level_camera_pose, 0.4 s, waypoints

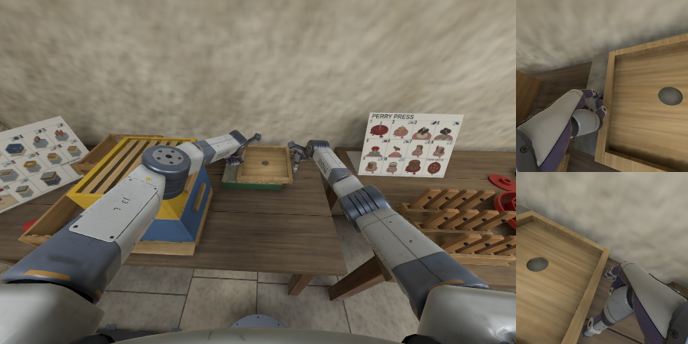R 185 617 659, -24 97 2, 7 0 100, 71, tips 15 -12 123, 15 103 124, 6 43 74, -10 40 66, -22 39 60. L -87 605 614, 17 98 -13, 51 -20 -84, 0, tips 33 -78 95, 29 -110 121, 5 -40 64, -10 -38 59, -22 -37 54. Base. Head 0 46. Camera 684, 0 72 70, 100 0 0
R546654415476597502507500600071t500500500i500500500m500500500r500500500l500500500 L478651403517598487551480416000t500500500i500500500m500500500r500500500l500500500 B500500500 E500500

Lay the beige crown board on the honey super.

R542654415475597503507499600071i500502500 L485651402518597487549480415000
